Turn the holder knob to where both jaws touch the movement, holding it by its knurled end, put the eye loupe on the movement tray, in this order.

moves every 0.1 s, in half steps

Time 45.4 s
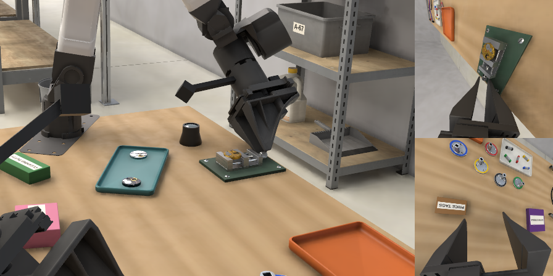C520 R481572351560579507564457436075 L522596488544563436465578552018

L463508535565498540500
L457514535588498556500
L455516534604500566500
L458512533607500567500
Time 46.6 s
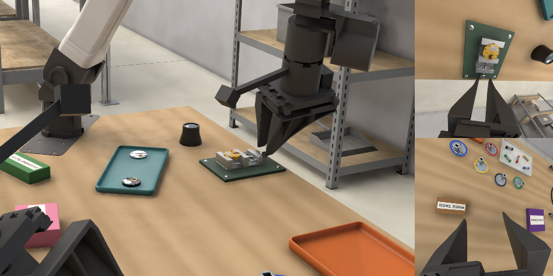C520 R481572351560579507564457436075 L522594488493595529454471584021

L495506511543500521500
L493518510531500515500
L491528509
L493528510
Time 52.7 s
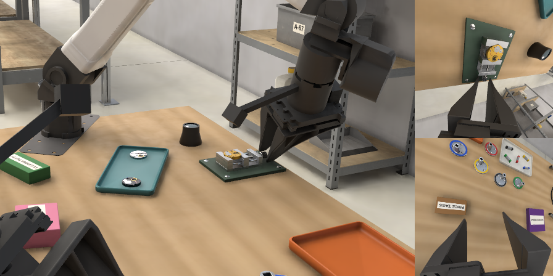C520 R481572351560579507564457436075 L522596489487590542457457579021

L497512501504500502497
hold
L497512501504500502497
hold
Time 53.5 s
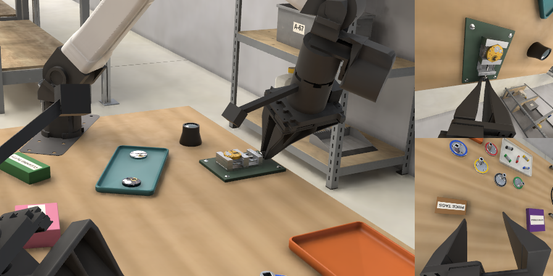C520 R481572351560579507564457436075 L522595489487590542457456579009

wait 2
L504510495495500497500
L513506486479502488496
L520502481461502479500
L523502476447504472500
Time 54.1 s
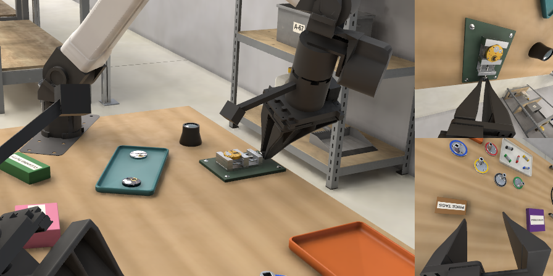C520 R481572351560579507564457436075 L522596489490592537456462581009

L525500472436504467509
L528496469430506462500
L529492467425506457500
L530488466422508456500
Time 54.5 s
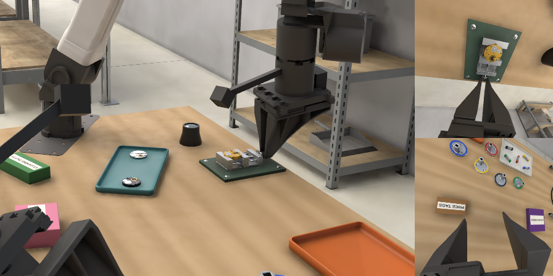C520 R481572351560579507564457436075 L522596488503599511451492587010

L531482464417510451500
L532474462411512446500
L531468464404512441500
L529462467401512439500
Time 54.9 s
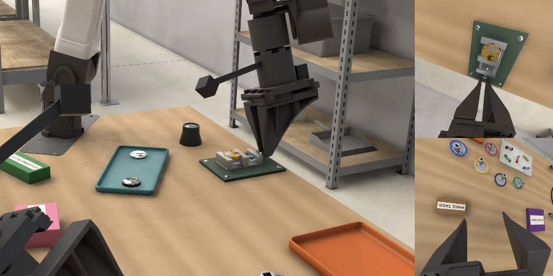C520 R481572351560579507564457436075 L523596488523594475453533582010

L525460472404512441500
L522460477411510446500
L510474485429506459500
L496498494450500478500
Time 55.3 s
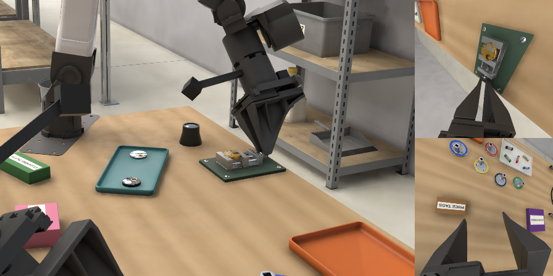C520 R481572351560579507564457436075 L523596487540573445462568563010

L488512497470498494510
L487514498481498502508
hold
hold
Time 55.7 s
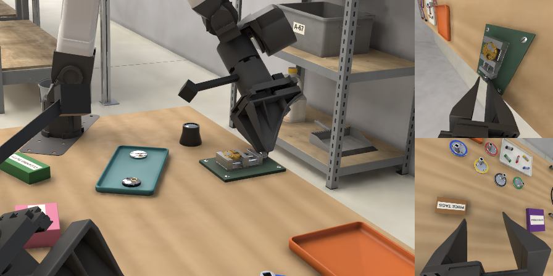C520 R481572351560579507564457436075 L523596487543566439465575556018

L487510505501498507500
L487498514510498507500
L482496523526498515500
L466502533550498531500
L459508538575498547500
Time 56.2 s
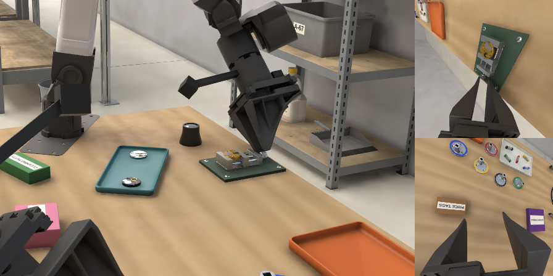C520 R481572351560579507564457436075 L522596489539574445460567562018

L458512537594498559500
L458510533601498562500
L459508534601498562500
L461510535597496560500
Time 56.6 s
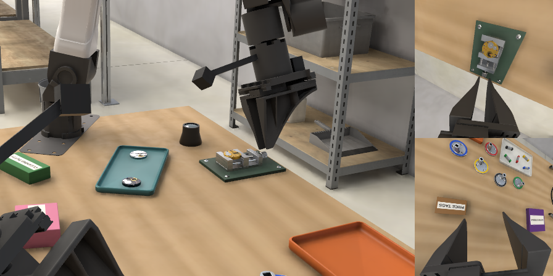C520 R481572351560579507564457436075 L522594488521595479452529583018

L461508535593496556500
L466500530586496548500
L473494525579498543500
L478490523572498539503
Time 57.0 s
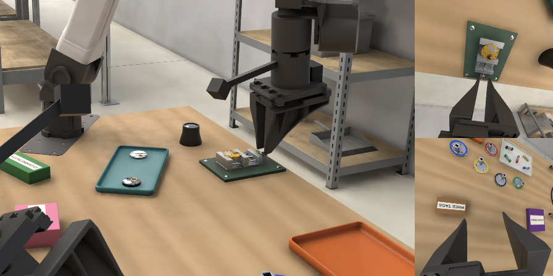C520 R481572351560579507564457436075 L522594488501599514452489587018

L482490520567498537500
L488494516559498530500
L492500512548500525500
L494510508536500517500
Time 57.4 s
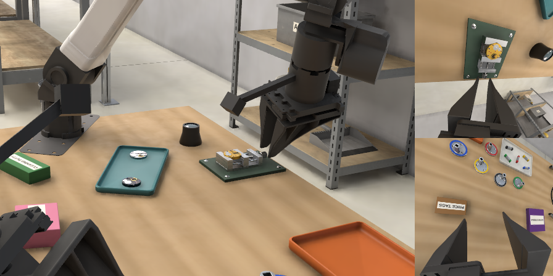C520 R481572351560579507564457436075 L523594488490593536455463582021

L494524508
L493528510516500508500
L494524508
L497518505507500503500
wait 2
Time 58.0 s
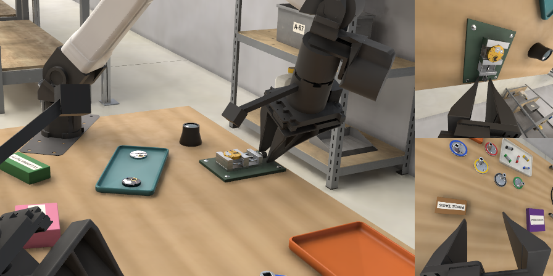C520 R481572351560579507564457436075 L522596488487590541457458579021

L497518505505500503497
hold
L497518505505500503497
hold
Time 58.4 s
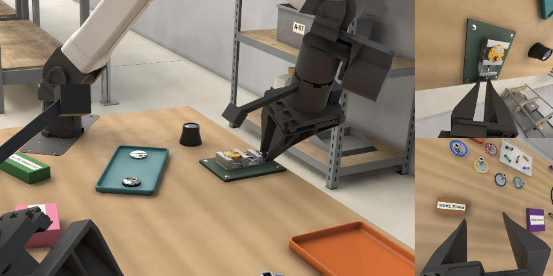C520 R481572351560579507564457436075 L522596488487590541457457579015

L497518505505500503497
hold
L498518504505500503497
hold
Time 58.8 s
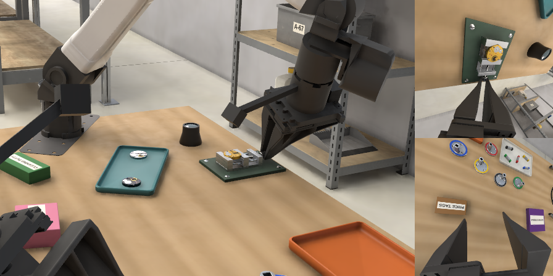C520 R481572351560579507564457436075 L522596489487590542457457579010

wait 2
L504514497496500498500
L511504490480500490496
L517500484465502481500
L520500476449504473500
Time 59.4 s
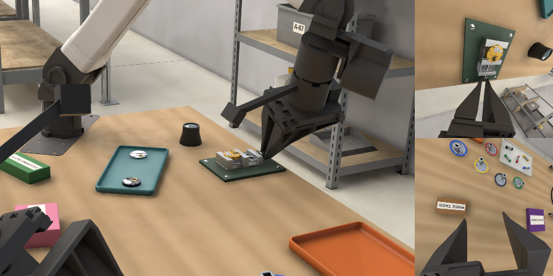C520 R481572351560579507564457436075 L522596489488591539456460580009

L524498474440504467509
L526496473435506464500
L529494472431506463500
L530488470427508458500
